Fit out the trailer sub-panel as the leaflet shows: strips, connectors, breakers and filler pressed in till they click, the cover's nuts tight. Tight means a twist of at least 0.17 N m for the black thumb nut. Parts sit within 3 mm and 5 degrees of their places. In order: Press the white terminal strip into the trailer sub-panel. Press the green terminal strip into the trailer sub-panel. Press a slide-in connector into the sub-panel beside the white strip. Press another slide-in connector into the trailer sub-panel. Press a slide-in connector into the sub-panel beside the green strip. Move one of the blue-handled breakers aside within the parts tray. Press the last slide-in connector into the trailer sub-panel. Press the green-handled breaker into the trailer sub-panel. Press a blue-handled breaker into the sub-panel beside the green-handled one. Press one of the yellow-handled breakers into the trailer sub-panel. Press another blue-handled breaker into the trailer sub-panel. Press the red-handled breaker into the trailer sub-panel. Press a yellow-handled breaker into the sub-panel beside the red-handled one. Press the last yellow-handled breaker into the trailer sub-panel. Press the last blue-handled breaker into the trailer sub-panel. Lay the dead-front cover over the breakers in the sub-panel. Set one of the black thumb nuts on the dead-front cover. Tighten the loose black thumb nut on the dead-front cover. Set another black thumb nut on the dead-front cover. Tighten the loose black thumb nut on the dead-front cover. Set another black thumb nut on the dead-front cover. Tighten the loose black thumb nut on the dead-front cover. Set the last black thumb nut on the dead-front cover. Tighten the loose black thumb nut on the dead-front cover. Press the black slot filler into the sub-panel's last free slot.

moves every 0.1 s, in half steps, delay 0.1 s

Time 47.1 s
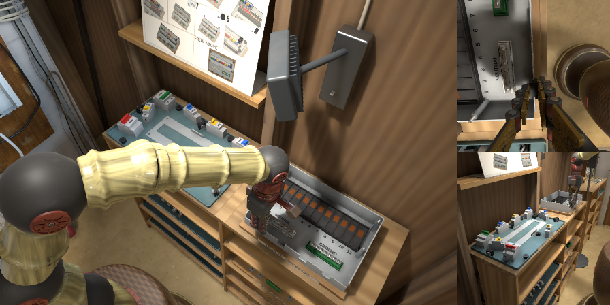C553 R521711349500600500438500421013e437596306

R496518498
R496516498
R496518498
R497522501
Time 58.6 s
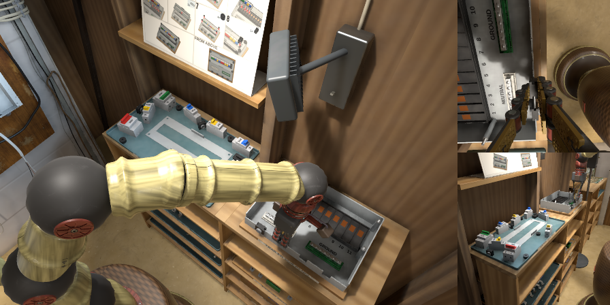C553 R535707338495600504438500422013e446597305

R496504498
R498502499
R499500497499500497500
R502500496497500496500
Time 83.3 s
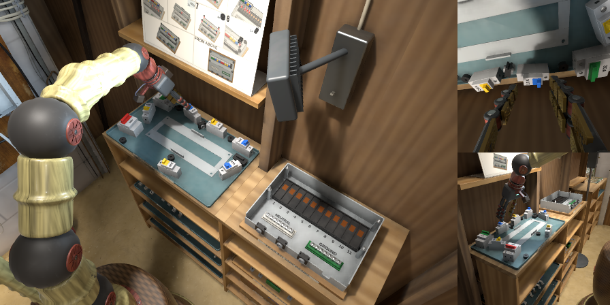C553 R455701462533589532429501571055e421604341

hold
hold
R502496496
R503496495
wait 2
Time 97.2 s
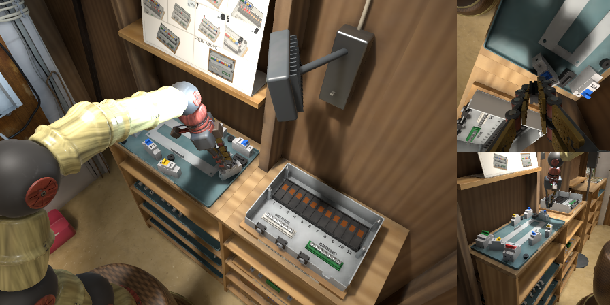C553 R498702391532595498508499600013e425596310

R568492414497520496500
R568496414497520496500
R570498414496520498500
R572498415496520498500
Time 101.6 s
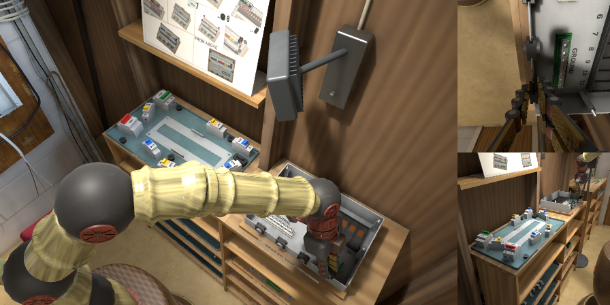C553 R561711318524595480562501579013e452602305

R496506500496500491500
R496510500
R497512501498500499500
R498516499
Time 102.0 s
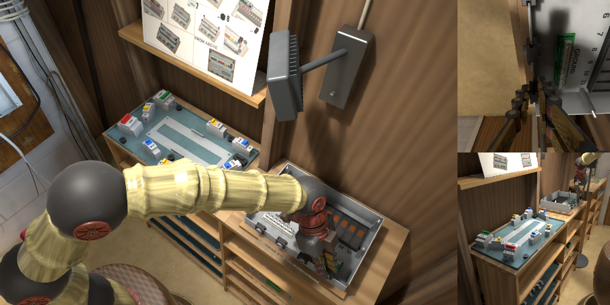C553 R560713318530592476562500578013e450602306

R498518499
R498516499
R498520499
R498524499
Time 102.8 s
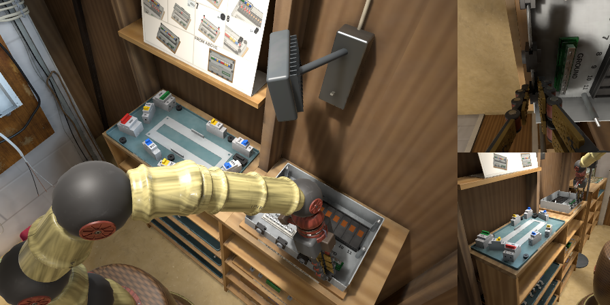C553 R560716318531592474562501578013e452603307

R498504499
R498500499
hold
hold
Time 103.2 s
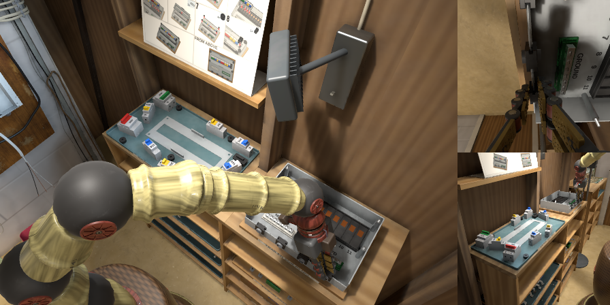C553 R560716318530592475562501578013e451603307

R498496499
R498494499
R497492501
hold
hold
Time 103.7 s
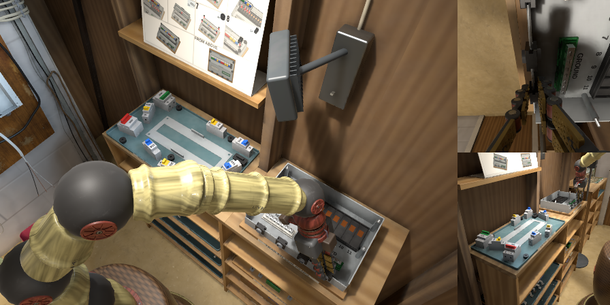C553 R560716318530592475562501578013e451603307

R497494501501500498520
hold
hold
hold
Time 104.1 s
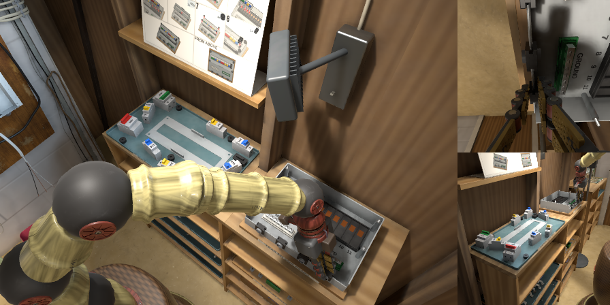C553 R560716318531592475562501578015e451603306

hold
hold
hold
hold
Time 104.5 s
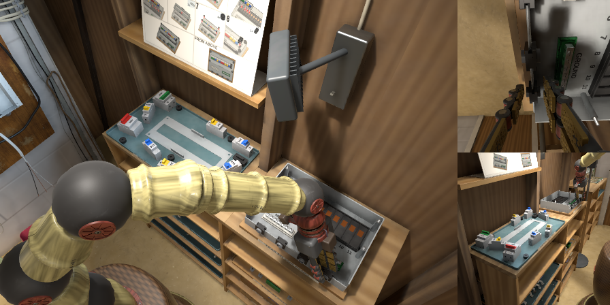C553 R560716318531592475562500578033e451602306

R496488500
R489474504
R483468512499496502500
R478470518498490504500
R479478519498488504500
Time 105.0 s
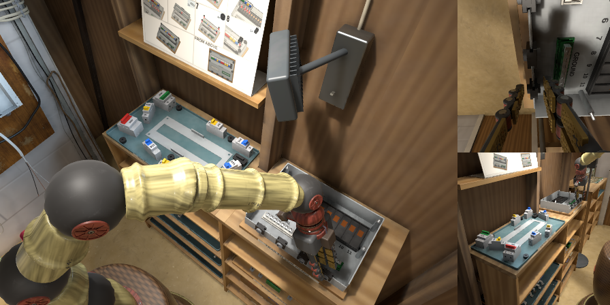C553 R558711320530592476560501580033e447601306

R484484514498490504500
R491488509499492502500
R496492504
hold
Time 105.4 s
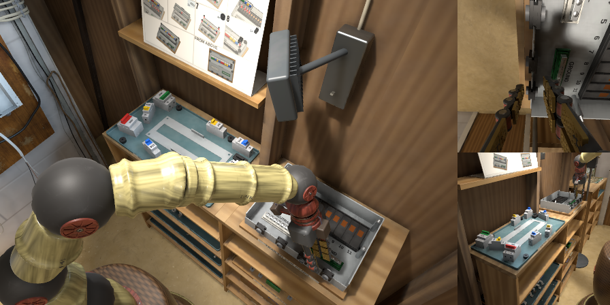C553 R556709323530592477554503584033e445600306

hold
R493494505499494502540
R485492512498488504540
R478488522498482504540
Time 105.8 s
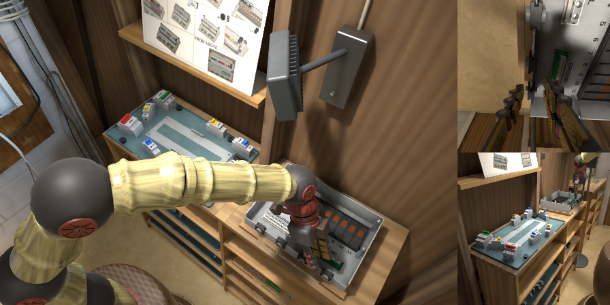C553 R555708324530593477552504586033e444599306

R472488528496476504540
R468488533495470506540
R465488538495466506540
R464486540495464506535
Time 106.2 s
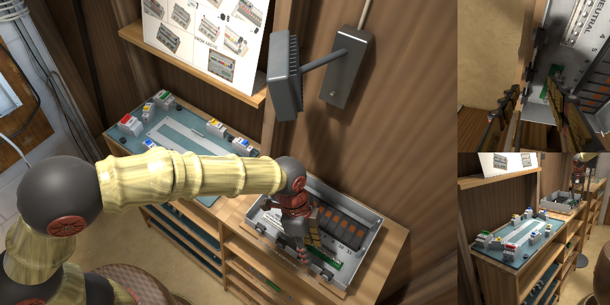C553 R550707329531593480537508593053e441598306

R461490541495464509500
R461490541495464509500
R461490541495464506500
R461490541495464506500
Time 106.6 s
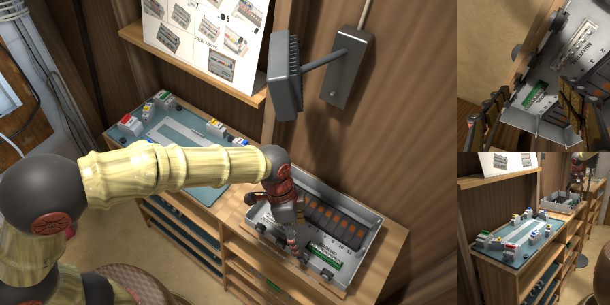C553 R541705340531594485506514599088e434596305

R464490540495464506500
R464492540496464504500
R462494539496464504500
R462492539496462504500
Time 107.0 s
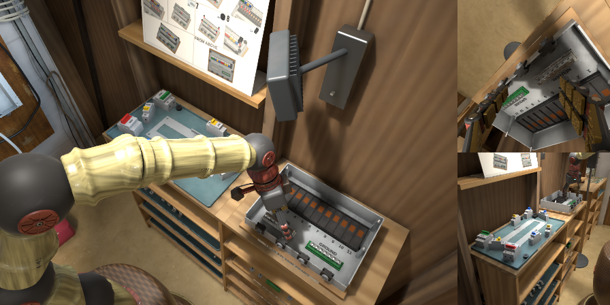C553 R534703348531594488482518597088e431596305

R463492542496462504500
R463494542496464504500
R464494540494464504500
R464494540495464502500
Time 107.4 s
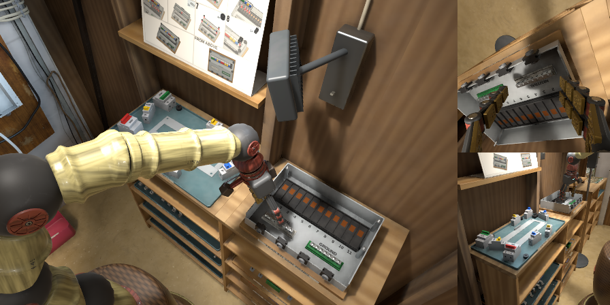C553 R526703357531595493455521587088e428595304

R464494540495462502500
R464494540496462503500
R463496542496464503500
R463496542496464500500
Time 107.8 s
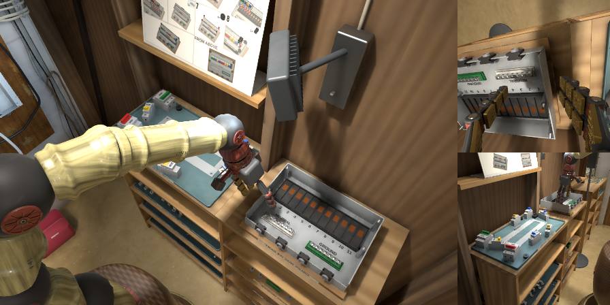C553 R519702366531595498432524570088e425594304

R464496540496462500500
R462496539496462500500
R462496539496464500500
R464496540494464499500
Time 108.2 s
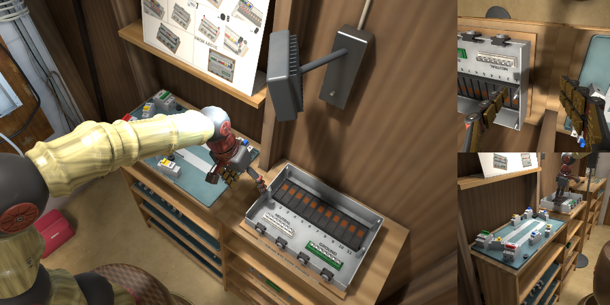C553 R510702377532595503414527544088e423594303

R464496540494462499500
R463498542496462500500
R462498539496464498500
R464498540495464497500
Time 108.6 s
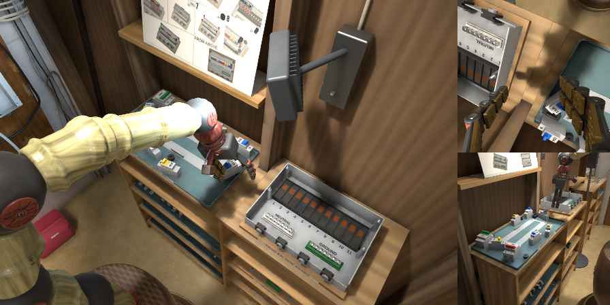C553 R502701386531595507406530517088e422594304

R464496540495462497500
R463496542495462497500
R462498539496464496500
R464498540496464496500
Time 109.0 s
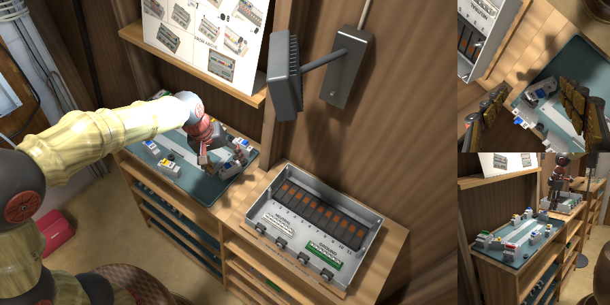C553 R495701395531594511406532492088e422594305

R466498537497466496500
R479498523498478499500
hold
R501496498
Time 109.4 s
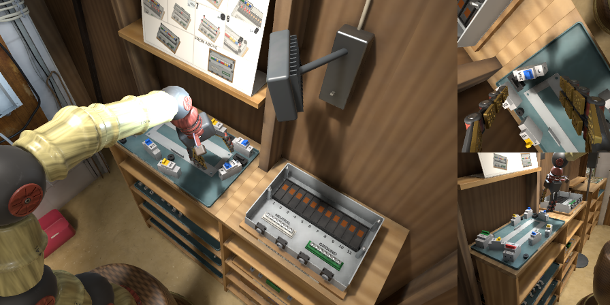C553 R488702403531594515411534470088e422594307

hold
hold
hold
R502498496
R503498495
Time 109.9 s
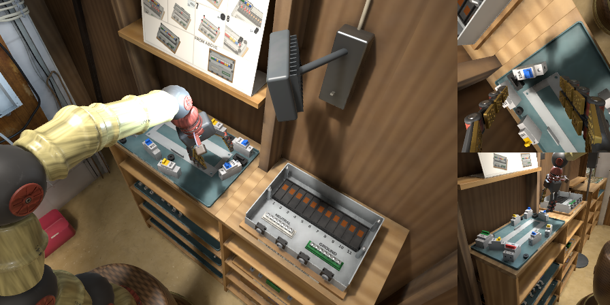C553 R488701403531594515411534470088e422594307

hold
hold
hold
R486498515497484496500
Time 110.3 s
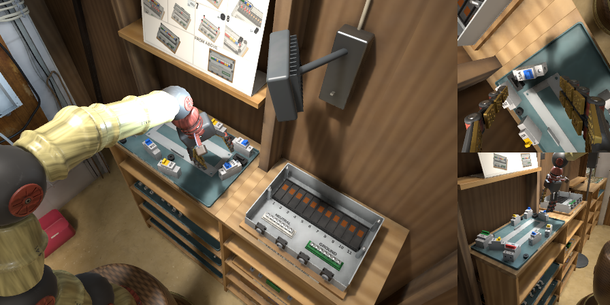C553 R488702402531594515411534470088e422594307

R469498534496468494500
R463498542495464493500
R463496542495464493500
R463496542495464493500
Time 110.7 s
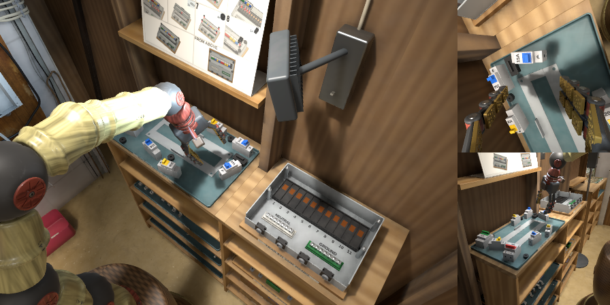C553 R481702411532593519423537447088e422594309

R464498540495464493500
R464500540495462493500
R462498539495462493500
R462498539496464491500
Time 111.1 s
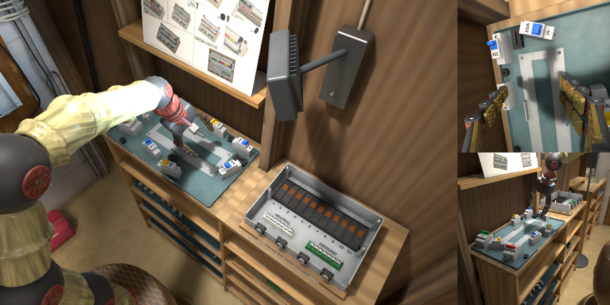C553 R473702420531592523443538427088e422595313

R463498542496464491500
R463498542496464491500
R464498540496464491500
R464500540496464491500
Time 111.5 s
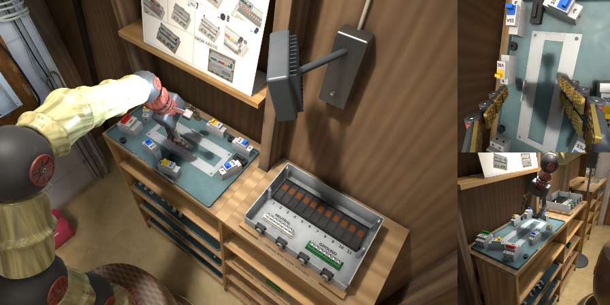C553 R466702429531591527465537414088e421595317

R464498540496464489500
R464498540496466489500
R464498540495466488500
R463498542495464488500
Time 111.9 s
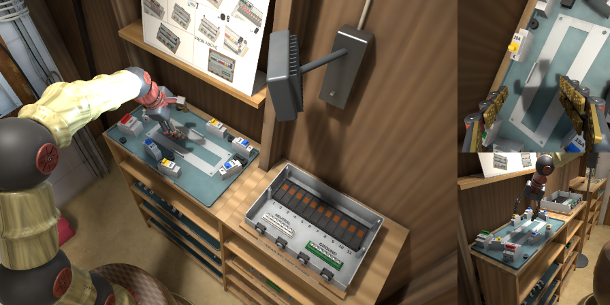C553 R458703438531590531492535407088e420596321

R463498542495464488500
R464498540497466487500
R464498540497466487500
R462498539496466487500
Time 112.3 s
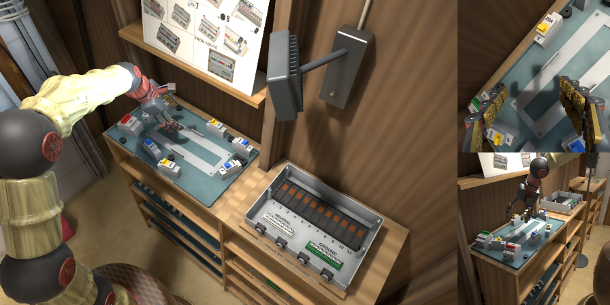C553 R450703448531588536520531407088e419598327

R463500542496466487500
R463500542496466487500
R466500541495466484500
R464498540496466485500
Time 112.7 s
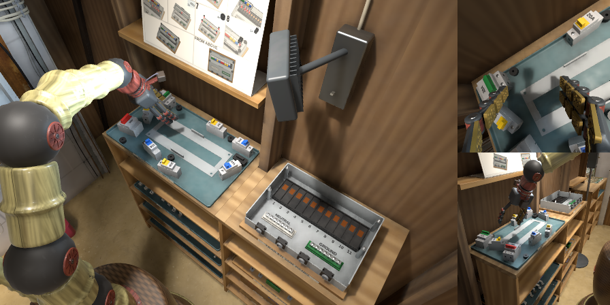C553 R442704458531587539546523414088e417600333

R464500540496466485500
R463500542496466485500
R465500543496468485500
R469502538496470485500
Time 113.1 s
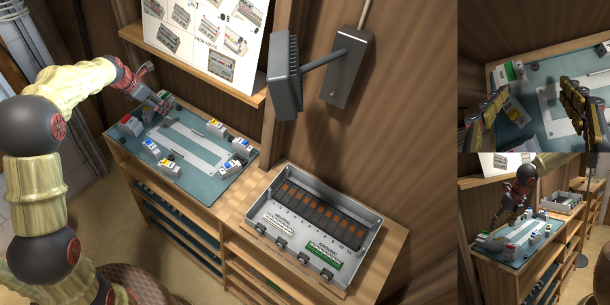C553 R433705469531584544571511430088e414603342

R474502534496474485500
R479504528497478487500
R483504525499482493500
R490508520500488496500
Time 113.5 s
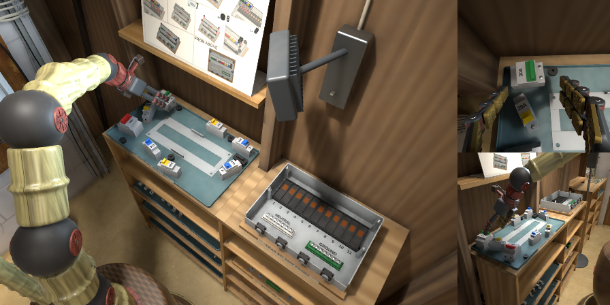C553 R428707476530583547582502443088e412605347

R495506515500492496500
R498502508
hold
hold
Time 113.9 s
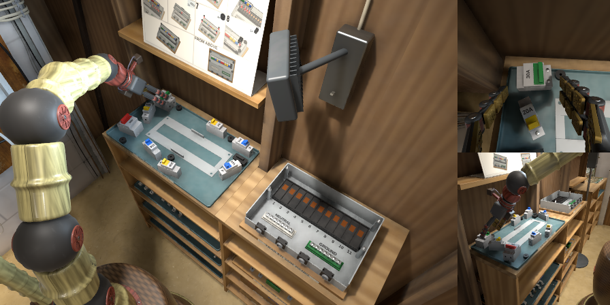C553 R428708478530582548584500446088e412606349

R500496496
R501498498
R504508504
R511518510
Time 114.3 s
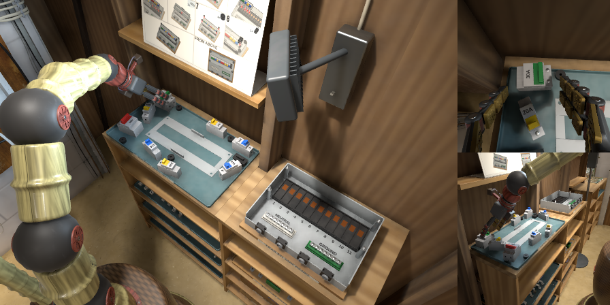C553 R428708478530582548584500446088e412606349

R514528516
R515532519
R513534518
R512528515
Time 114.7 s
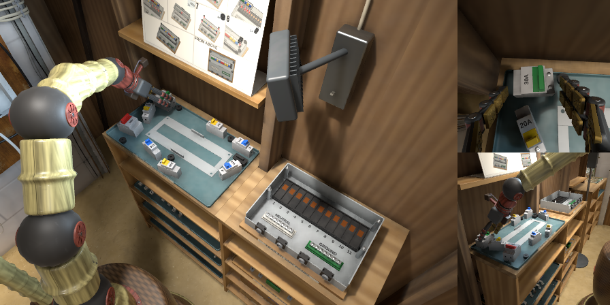C553 R431716483530582548584500446088e413611356

R510520512
R508510506
R504504502
hold
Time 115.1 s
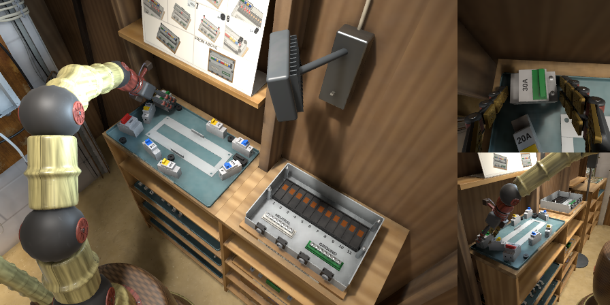C553 R433720485530582548584500446088e414613359

hold
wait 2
R502496496500498500478
hold
hold
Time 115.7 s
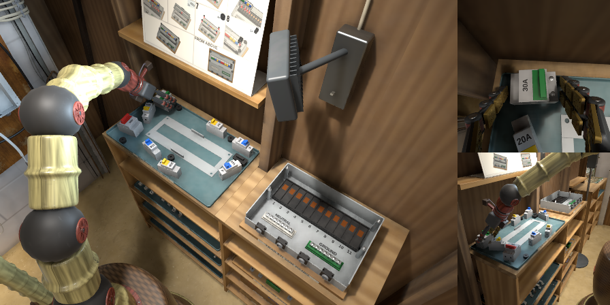C553 R433720485530582548585500447088e414613359

R499496497
hold
hold
hold
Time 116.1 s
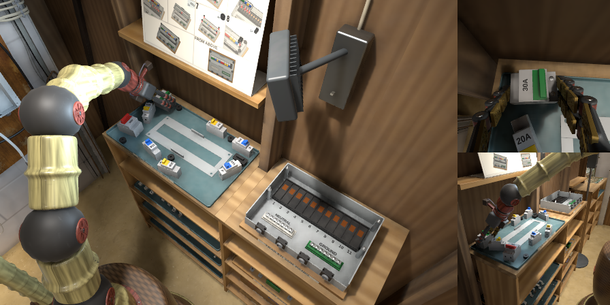C553 R433720485530582548585500447076e414613359

hold
R502494496
R502482492500502500500
R506468483501504498500
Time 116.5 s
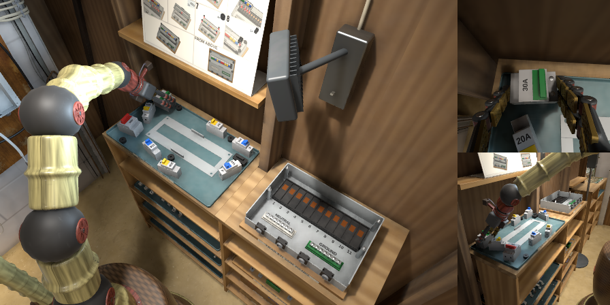C553 R433720485530582548585500447076e414613358

R523460469504508497500
R543464450504512496500
R561470437507516495500
R570476428507520495500
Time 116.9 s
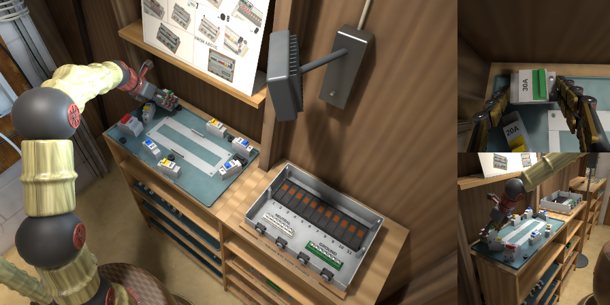C553 R438714479534581548582500442075e415609352

R574480421504524497500
R573480418503524499500
R574478416503524499500
R573478414502524501500
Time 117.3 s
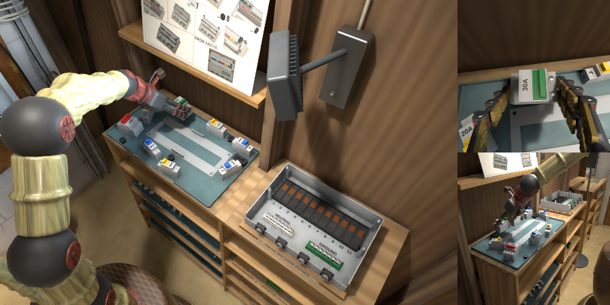C553 R455710461544578545570501429075e419602336

R572476415501524503500
R571476417500526504500
R573474418500526504500
R574474416499526502500
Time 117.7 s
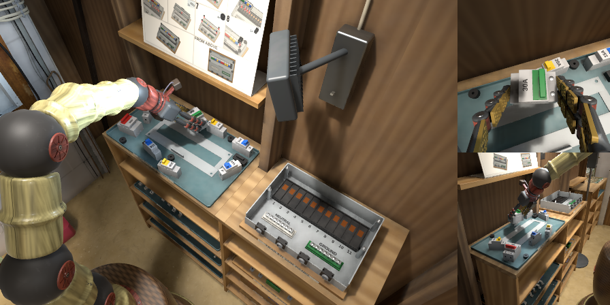C553 R470706443549579537556504417075e421598325

R576476417499526502500
R576476420498526504500
R577480418498528504500
R577484418499528502500
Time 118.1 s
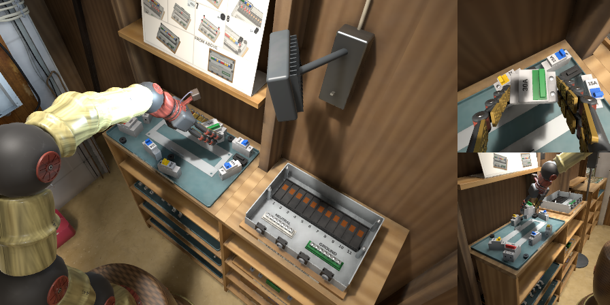C553 R487701425553580527540505408075e423596316

R577490418499530502500
R577494418499530502500
R574506416497530501500
R568518418496530500500
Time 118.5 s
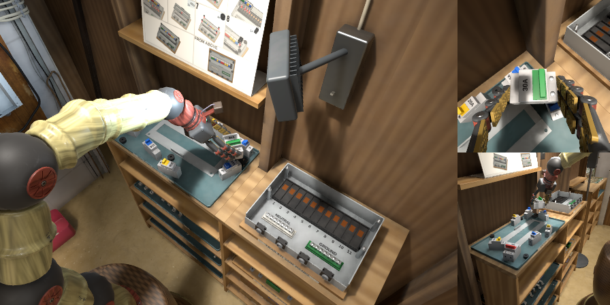C553 R503700407556582516519506402075e424595312

R553534430496528500500
R537548445494524499500
R520552461494516499500
R505548476496510500500
